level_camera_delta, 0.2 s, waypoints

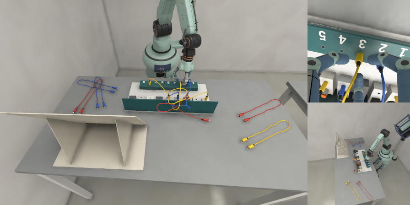R 170 610 731, -10 99 -8, 92 6 -40, 37, tips 0 -27 141, 22 13 140, -23 13 140. Base. Camera 688, -2 74 67, 100 2 0

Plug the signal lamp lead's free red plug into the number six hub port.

R502471501499499499530t500487502i513508503m486508503 B500499500
